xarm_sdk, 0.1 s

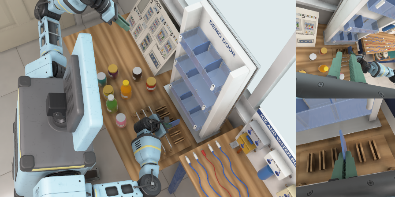R 526 94 86, 67 20 -71, 29 -96 1, 3. L 367 404 527, 64 -33 -69, -8 -92 37, 18. Base. Camera 253 -499 1712, 11 42 -90, 98 -18 4
right.set_servo_cartesian([526.0, 94.4, 85.7, 179.4, -44.6, 17.3])
right.set_gripper_position(23)
left.set_servo_cartesian([366.6, 404.2, 526.9, 151.6, -38.1, 13.5])
left.set_gripper_position(139)
base.move(0.0, 0.0, 0.0)

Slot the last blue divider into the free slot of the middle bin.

right.set_servo_cartesian([525.1, 93.3, 127.2, 179.4, -44.6, 17.2])
right.set_gripper_position(0)
base.move(-0.1, 0.1, 0.0)
